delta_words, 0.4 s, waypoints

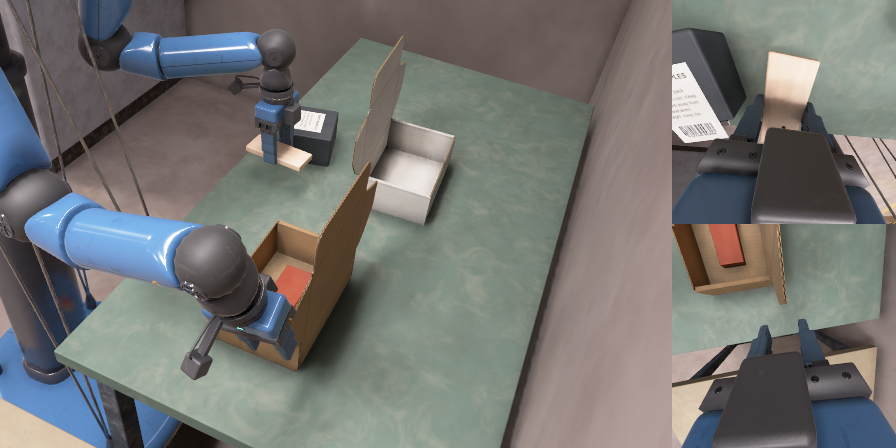R -21 698 523, 28 92 25, 91 -18 -38, 40. L -45 806 1099, 5 100 -4, -46 -1 -89, 54. Base. Camera 888, 6 67 74, 100 -9 0

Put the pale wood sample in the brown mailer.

R right 0 tipaway 0 L right 6 up 23 near 100 cw 25 tipright 1 close 10 B500500500
